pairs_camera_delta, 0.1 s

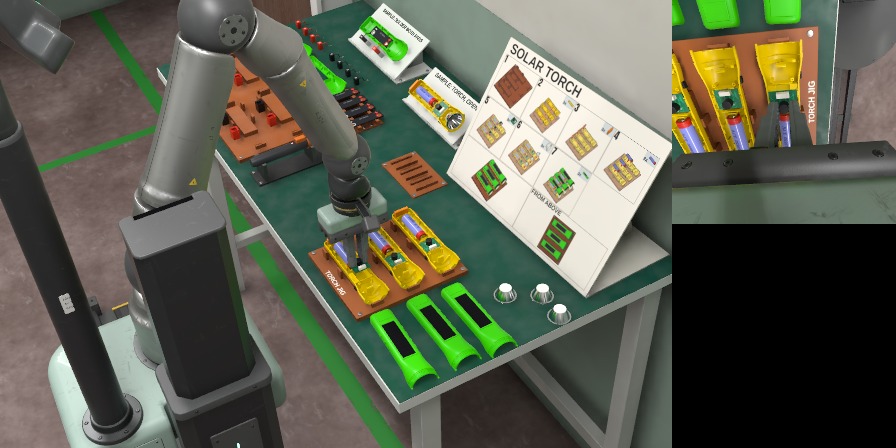R 37 57 1651, 9 75 66, -89 36 -29, 11. Camera 1206, -9 -75 -66

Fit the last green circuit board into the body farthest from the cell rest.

position x=+0 y=+3 z=+3 rotation rx=+0.0 ry=-0.1 rz=+0.1 grip=-2
